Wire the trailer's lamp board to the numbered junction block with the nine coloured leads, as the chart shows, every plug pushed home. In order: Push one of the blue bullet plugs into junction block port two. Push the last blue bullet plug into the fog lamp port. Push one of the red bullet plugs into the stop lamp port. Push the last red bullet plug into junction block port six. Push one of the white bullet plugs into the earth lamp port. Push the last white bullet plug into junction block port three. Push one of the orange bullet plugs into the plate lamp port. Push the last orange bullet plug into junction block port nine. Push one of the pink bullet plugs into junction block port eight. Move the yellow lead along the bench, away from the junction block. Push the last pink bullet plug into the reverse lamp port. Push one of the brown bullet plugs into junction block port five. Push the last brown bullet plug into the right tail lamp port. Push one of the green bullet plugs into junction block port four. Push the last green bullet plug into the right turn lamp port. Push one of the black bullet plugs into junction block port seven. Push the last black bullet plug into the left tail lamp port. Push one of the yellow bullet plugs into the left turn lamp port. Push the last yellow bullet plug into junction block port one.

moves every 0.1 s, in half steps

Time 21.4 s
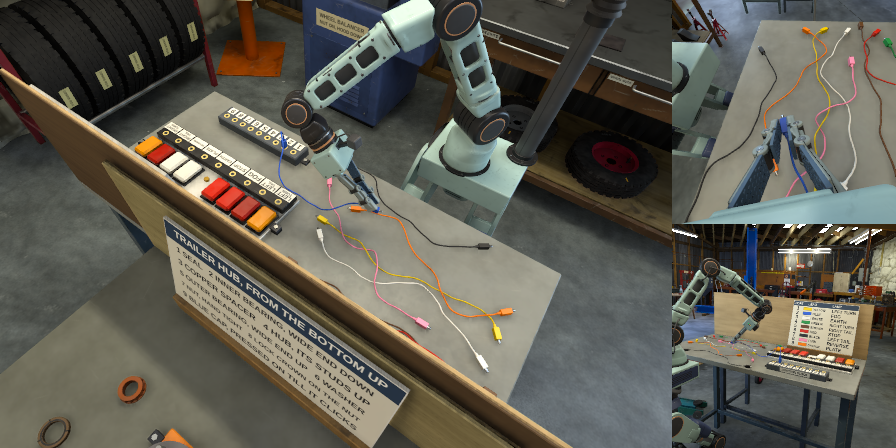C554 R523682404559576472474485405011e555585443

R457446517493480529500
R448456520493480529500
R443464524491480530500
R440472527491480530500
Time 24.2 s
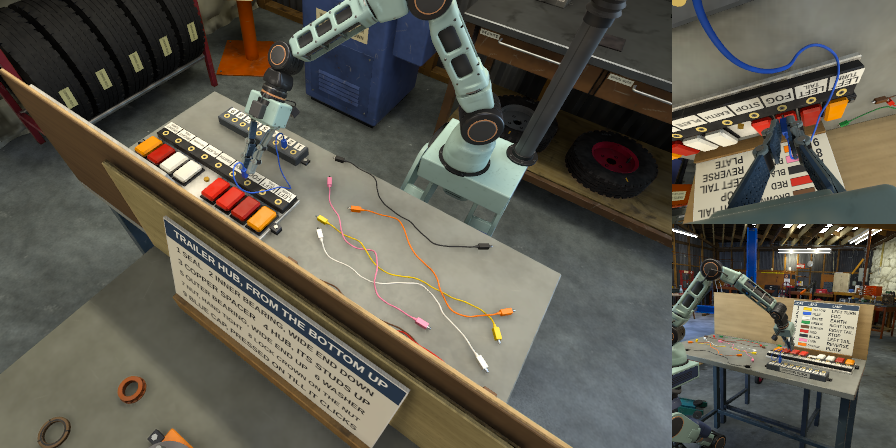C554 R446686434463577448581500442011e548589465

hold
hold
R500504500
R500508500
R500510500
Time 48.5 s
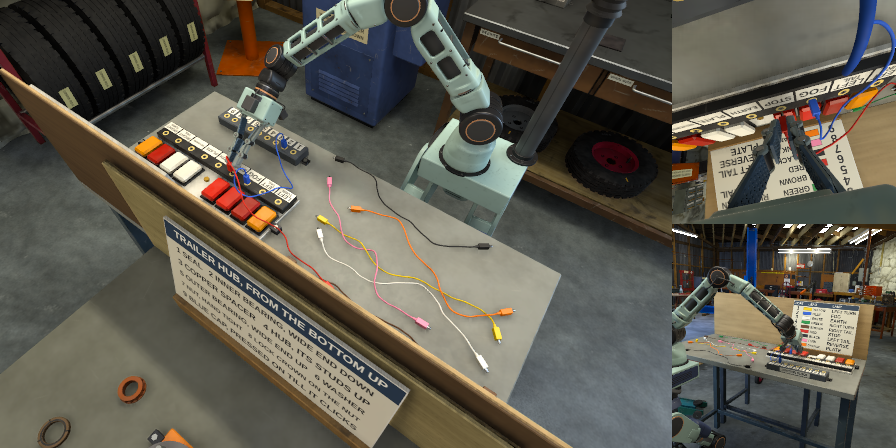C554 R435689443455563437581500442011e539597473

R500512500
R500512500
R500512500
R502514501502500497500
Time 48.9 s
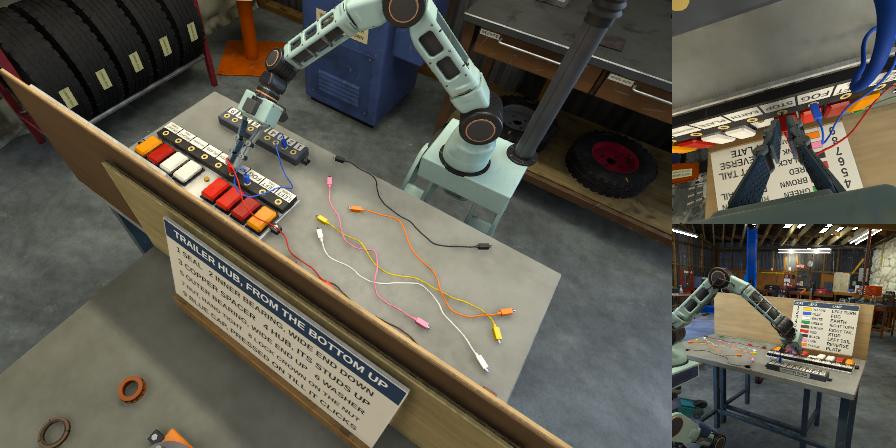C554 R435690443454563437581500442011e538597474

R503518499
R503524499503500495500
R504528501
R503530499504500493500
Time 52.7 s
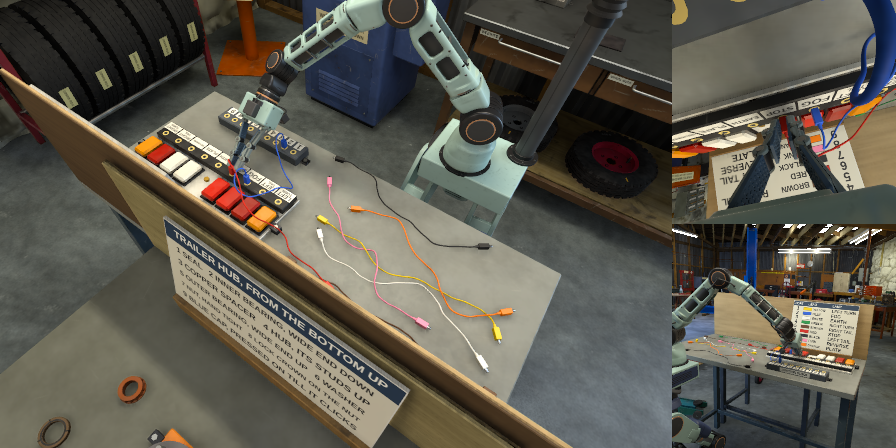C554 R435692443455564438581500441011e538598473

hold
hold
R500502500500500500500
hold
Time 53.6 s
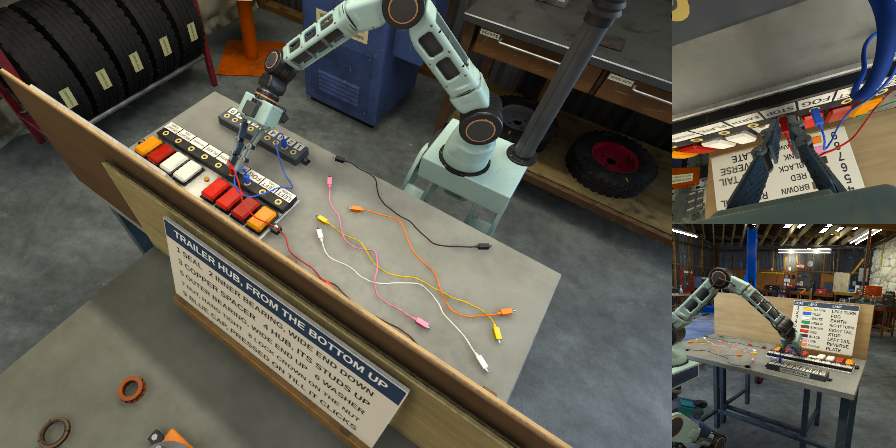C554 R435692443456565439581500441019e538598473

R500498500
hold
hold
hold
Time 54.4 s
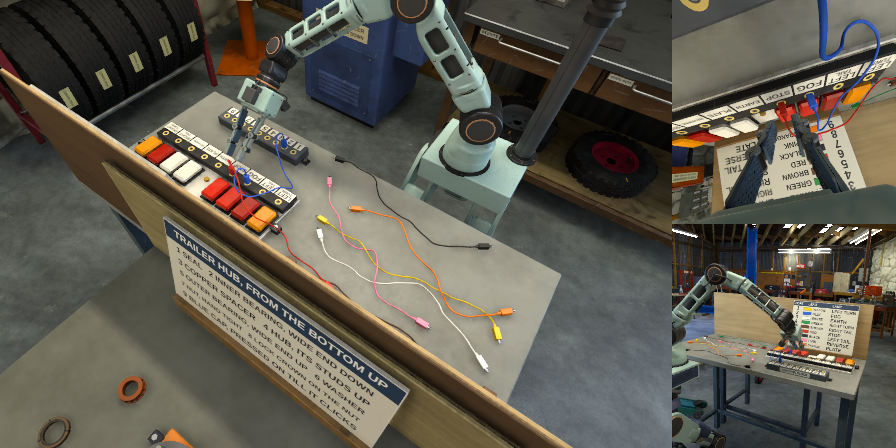C554 R437682445456567440579497439028e542594472

R516428516500514478500
R517430514499518473500
R521432505500520468500
R522434496500520468500
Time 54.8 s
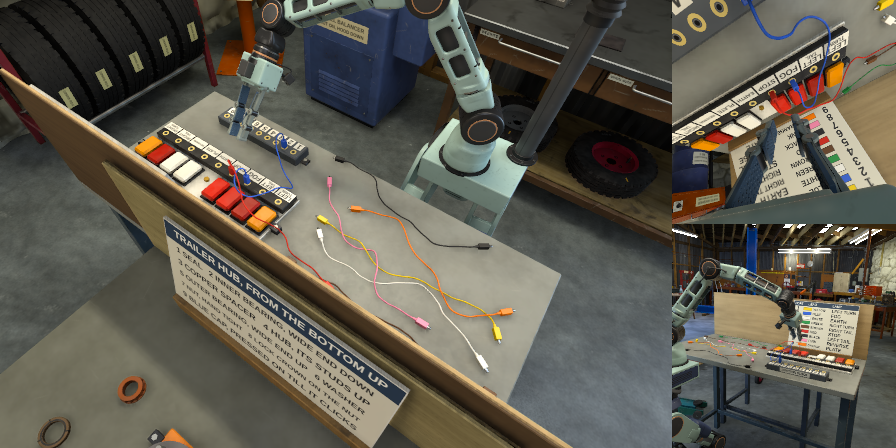C554 R441666447463575446567481429028e548589467

R528440480500520468500
R532450466500520468500
R534458453500520468500
R535468449501520469500
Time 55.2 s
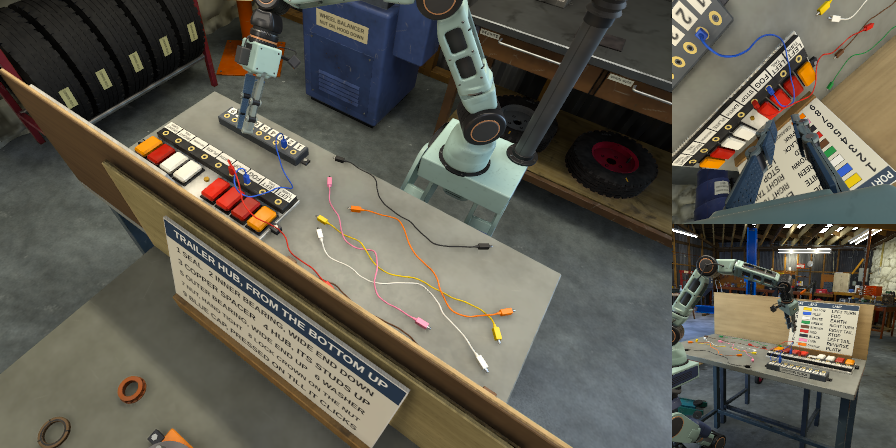C554 R448655439474583451549467419028e552586461

R534476443500520471500
R533482440499520470500
R531488439500520468500
R531494436500520468500
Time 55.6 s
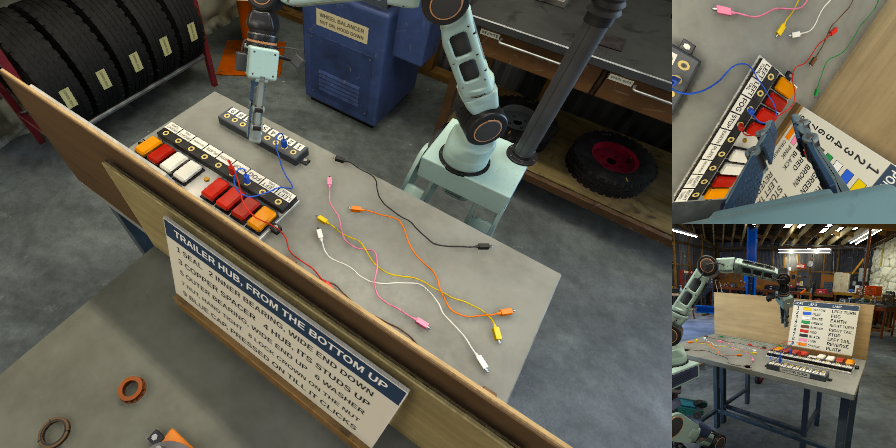C554 R456651426486588454528459413028e553585455

R534498436499520470500
R533502438499520470500
R531508439500520468500
R533514438500520468500
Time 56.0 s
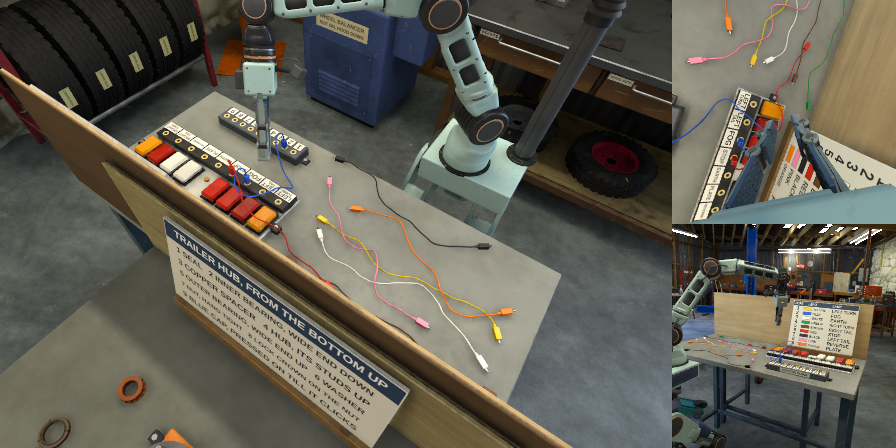C554 R463653412500589455503455411028e551587449

R533518438499520470500
R533520440499520470500
R531526444499520470500
R531530444500520468500
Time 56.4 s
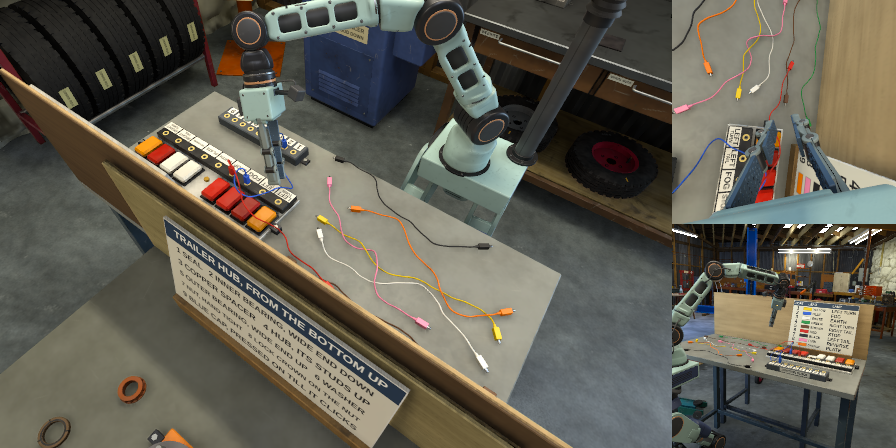C554 R470658399514587453479457412028e548590444

R530534445500520468500
R527538446499520470500
R528538449499520470500
R529540447500520468500
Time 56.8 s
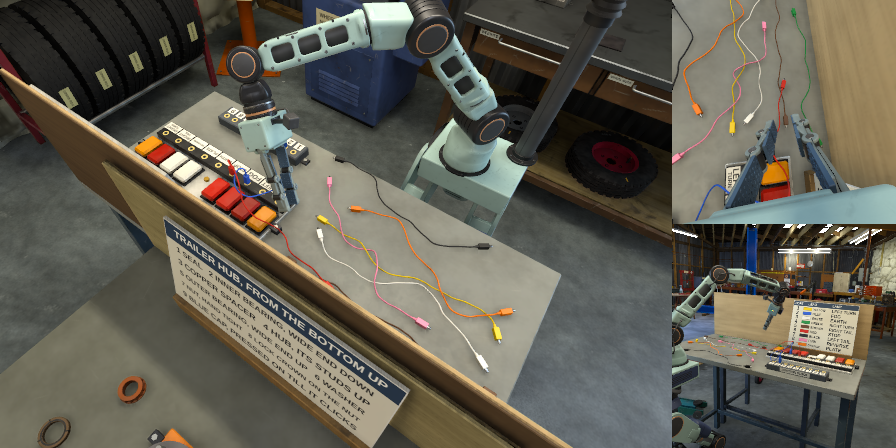C554 R477666387527582450456464417028e543594440

R529542447499520470500
R528542451499520470500
R529546454499520470500
R529550454501520469500
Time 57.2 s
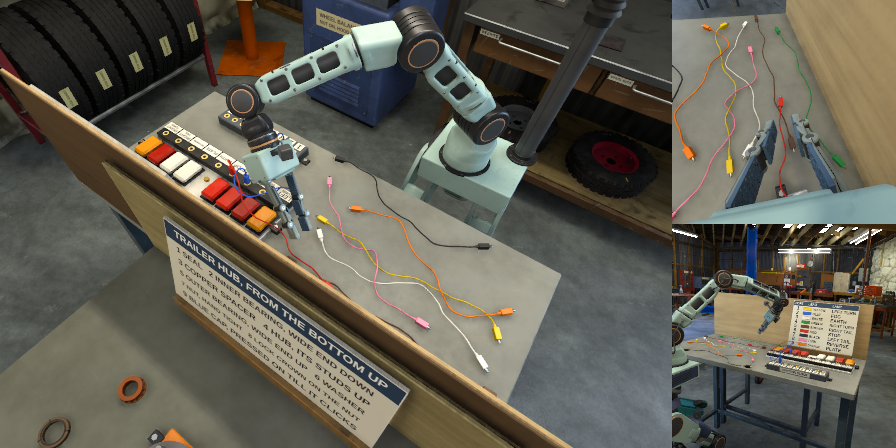C554 R483676376537575445437477426028e539599436

R525552459501520469500
R523556462499520470500
R521556469499520473500
R520552475500518476500
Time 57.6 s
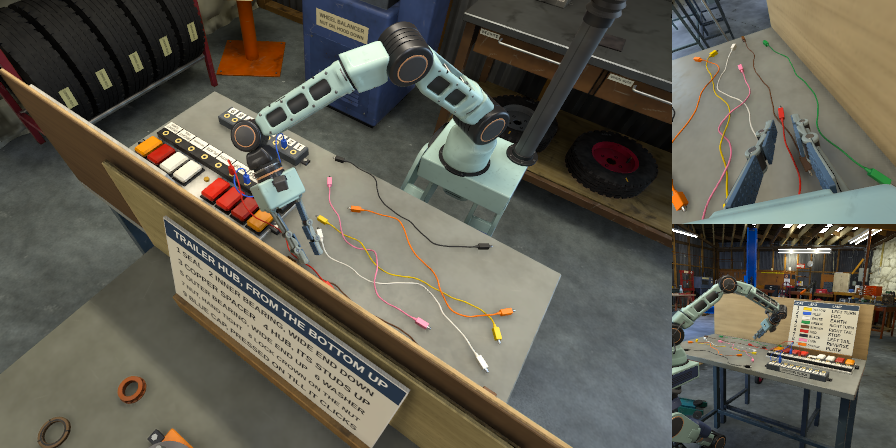C554 R488688368545566439423493436028e534605432

R516542480499512480500
R513534485499508487500
R507518493
R502504497500502500500
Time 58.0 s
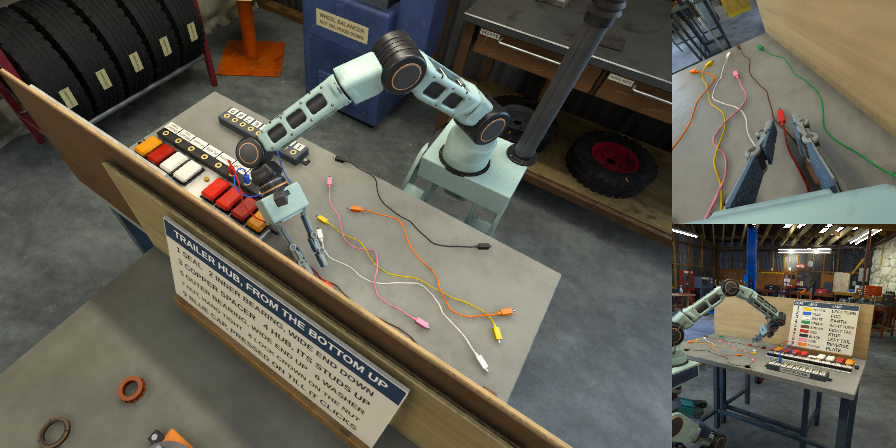C554 R490694366547561436420499440028e532609431

hold
hold
R507508493500500500494
R517516485
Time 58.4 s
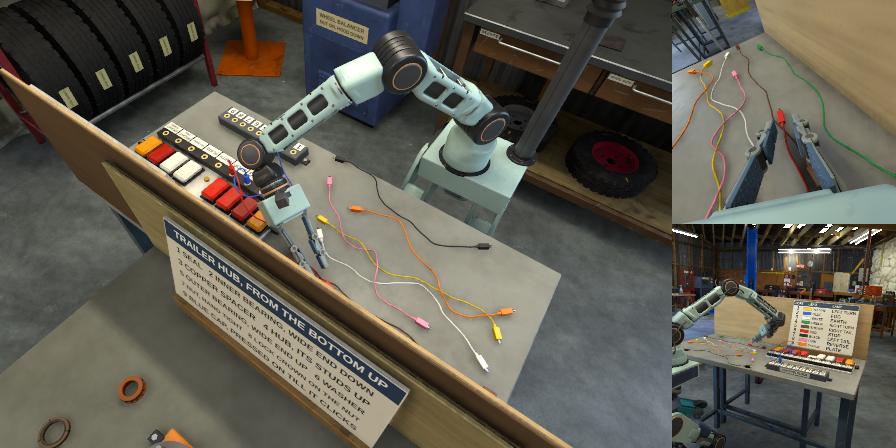C554 R491695364546561436419499441024e532609431

R522518481501500498500
R521516480
R518516481
R517514485
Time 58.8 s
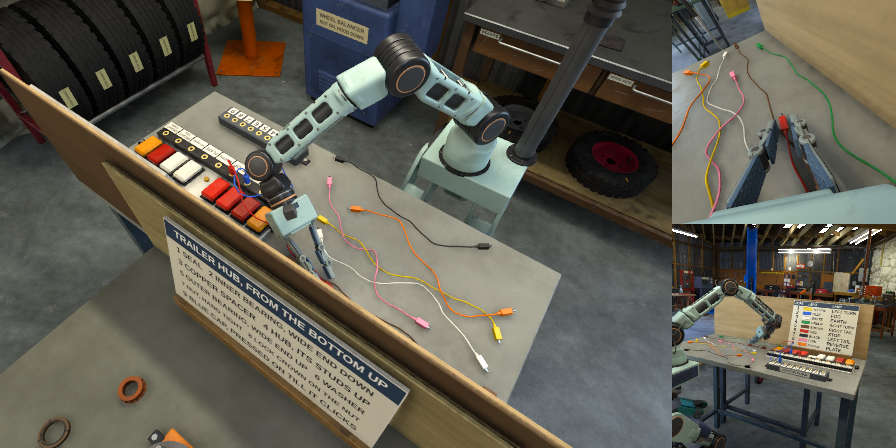C554 R496699360547561436419500441022e533608429

R512510489
R508506491
R505504496
hold
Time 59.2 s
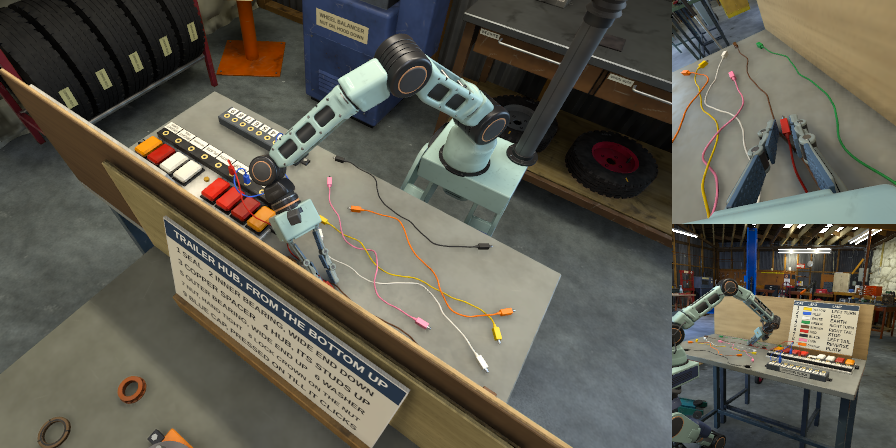C554 R498700359547561436419500441022e533608428

hold
R500500500500500500478
hold
hold
hold
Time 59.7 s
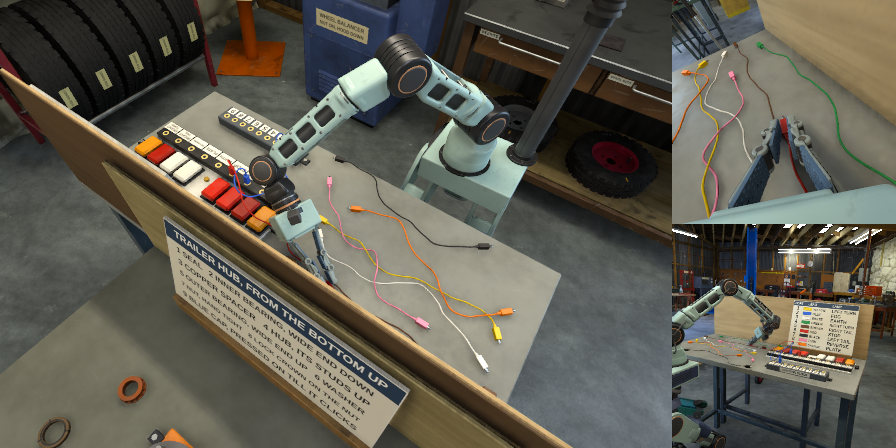C554 R498700359547561436419500441012e533608428

hold
hold
hold
hold
R496478507501498503500
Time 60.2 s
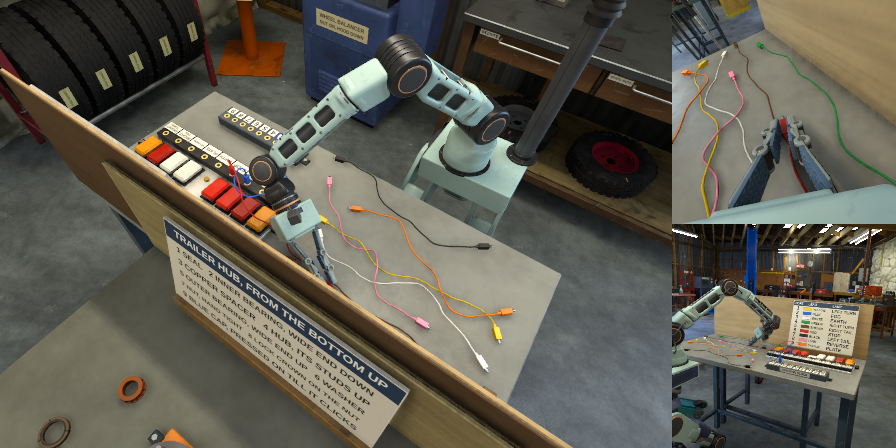C554 R498700359547561436419500441011e533608428

R493454514500494507500
R490430522499488516500
R488418525500482522500
R484408530501478527500
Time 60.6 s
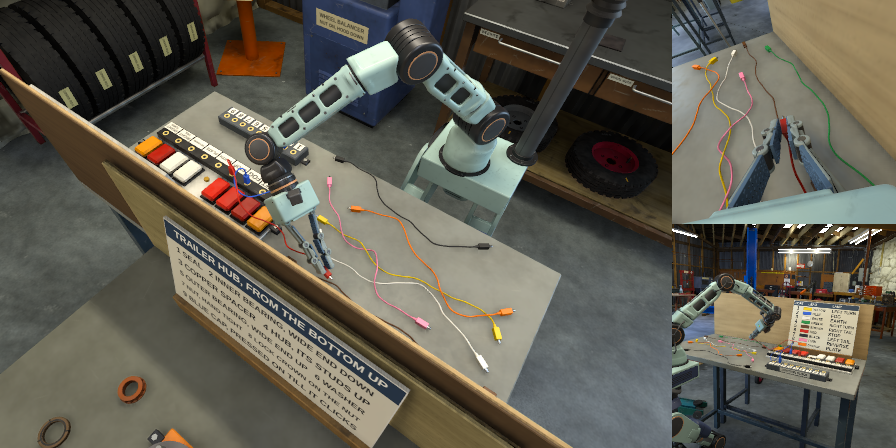C554 R495686363545566440425491434011e539601431

R485410536500476529500
R481414545500476529500
R475420555501476527500
R474432564501476527500
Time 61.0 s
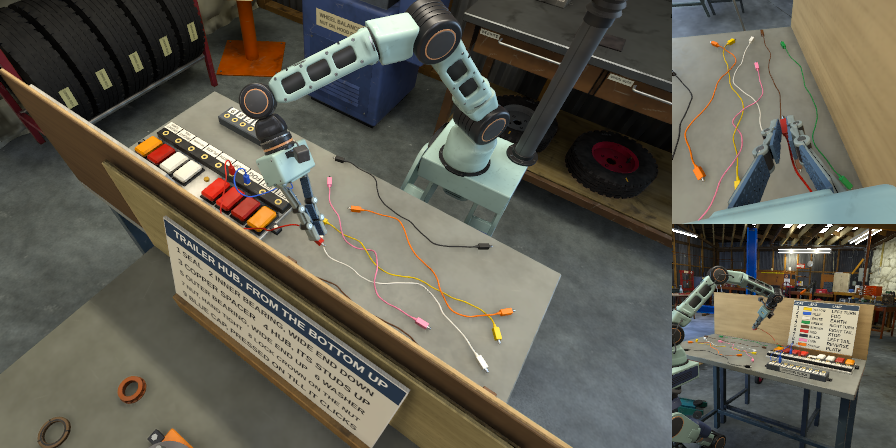C554 R491667373538576448442476422011e545594435

R470440574500476529500
R467452581500476529500
R465460585500476529500
R462468588500476529500
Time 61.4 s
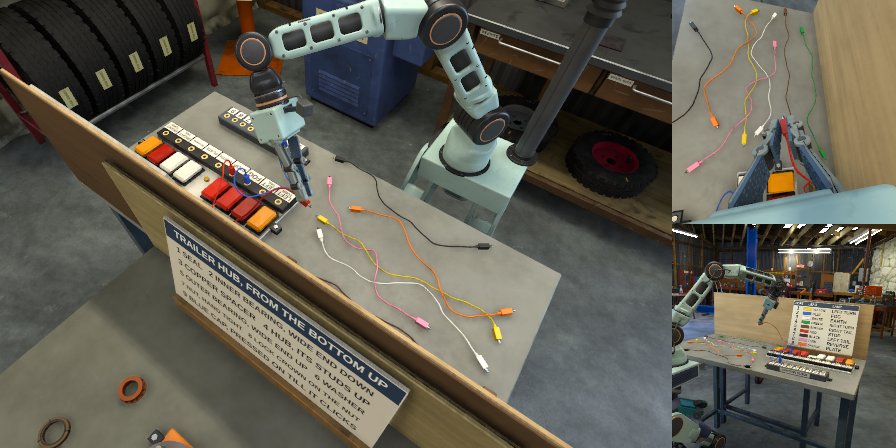C554 R484656391529584454464465413011e549590442

R464474589500476529500
R464480589501476527500
R464482589501478527500
R463486591500478529500
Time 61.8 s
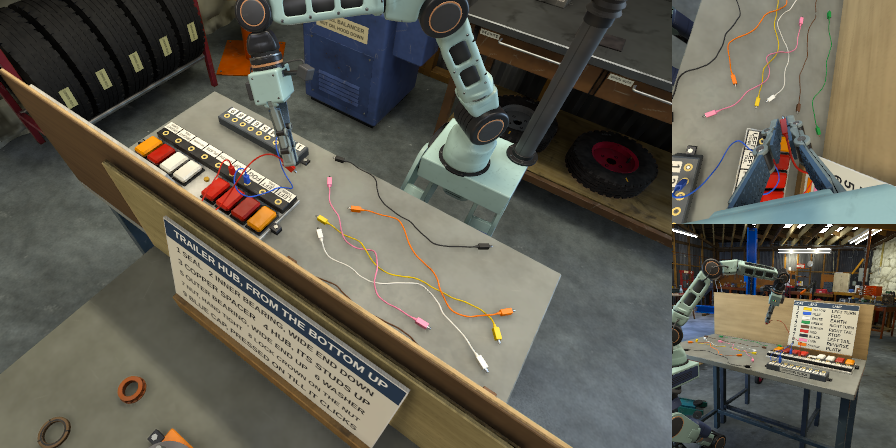C554 R476651411518589458488460409011e550587448

R463488594501476530500
R462494595501476530500
R463498594501476530500
R463502594500476529500
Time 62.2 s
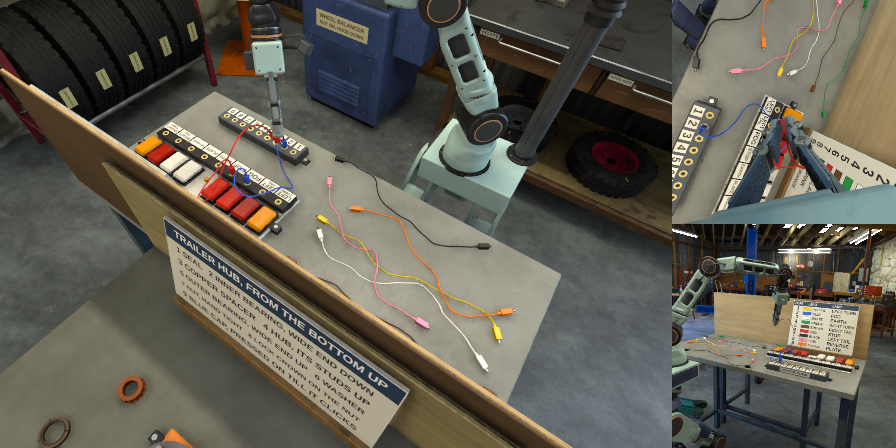C554 R467649432505592460514460409011e552586455

R464504592500476529500
R462510592500476532500
R464516592500478532500
R466522590500478529500
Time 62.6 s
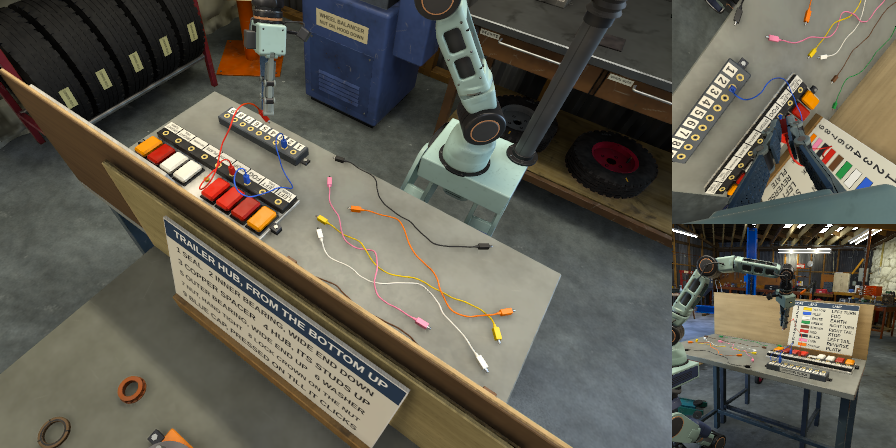C554 R459651452491591459539466415011e552586462

R464528589500476529500
R464536589501476530500
R466542586501478530500
R467546581501478530500
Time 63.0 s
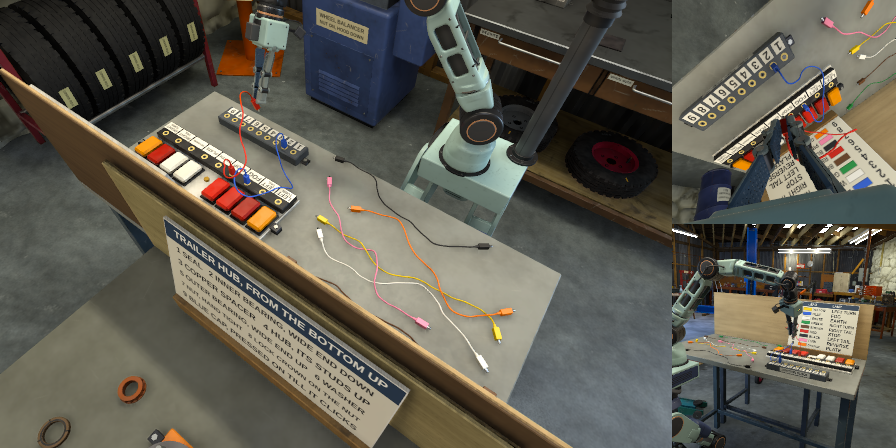C554 R452659472479587456560477424011e548589471

R466552579501478530500
R467564570500476529500e474532543
R470576559500476529500
R475580536499480526500
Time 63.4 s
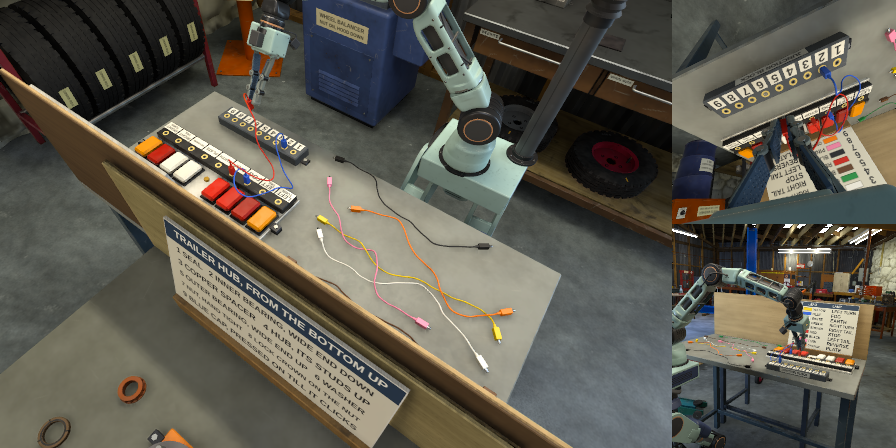C554 R444673487468581451576492436011e542596481

R483574518500486522500
R488560507501492513500
R493544503502498504500
R497524501
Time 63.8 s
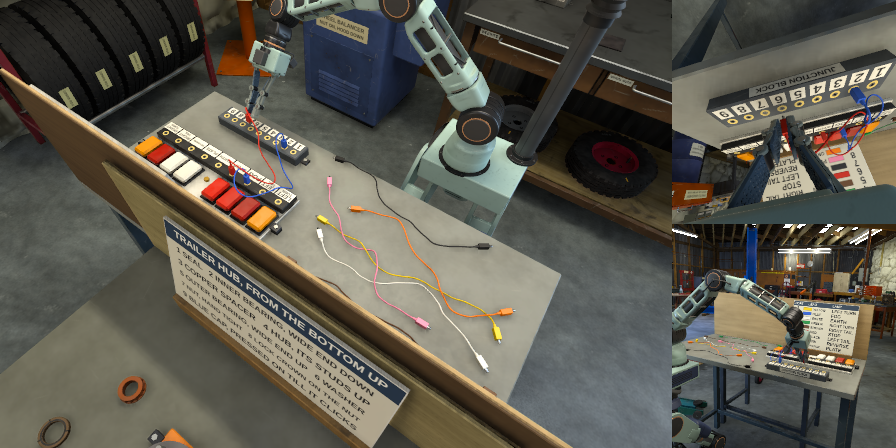C554 R441686490463578449581500442011e539601486

hold
hold
hold
R500502500
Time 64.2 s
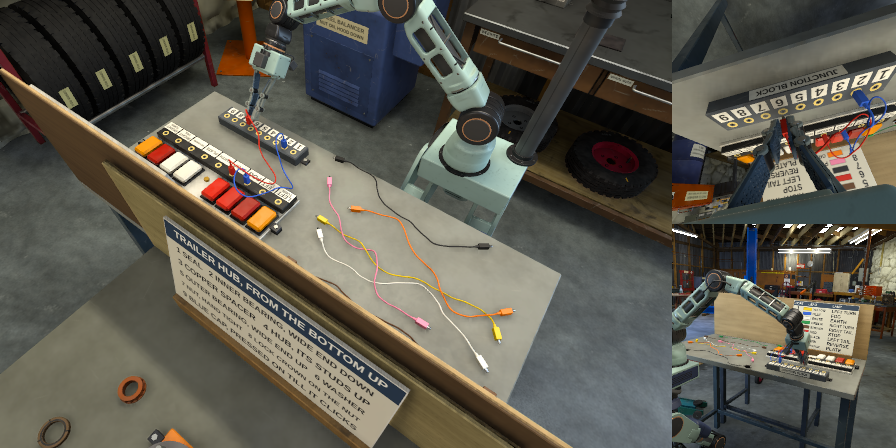C554 R441687490463578449581500441011e539601486

R503506499
R503510499
R500510500
R500512500
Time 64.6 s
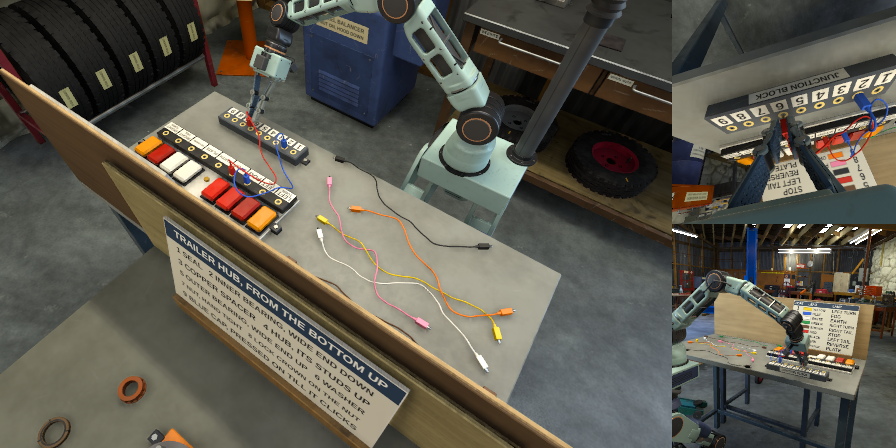C554 R441689490463578449581500441011e538601486

R500512500
R501510498
R503514499
R503518499501500496500
